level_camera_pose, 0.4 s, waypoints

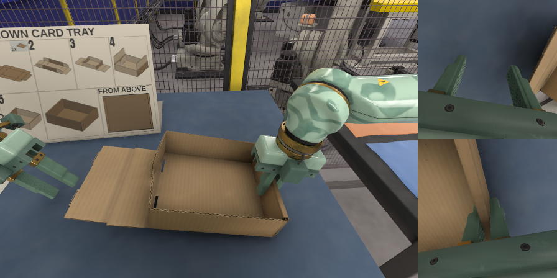R 119 352 259, -21 98 0, 98 21 2, 9. L -296 335 254, 54 84 2, 84 -55 1, 58. Base. Head -3 40. Camera 384, 0 64 77, 100 0 0
R530588315479598500598521502009 L426584314554584502584445501058 B500500500 E500500

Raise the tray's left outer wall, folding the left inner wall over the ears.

R530588315479598500598521502006 L435584314554584502584446501058
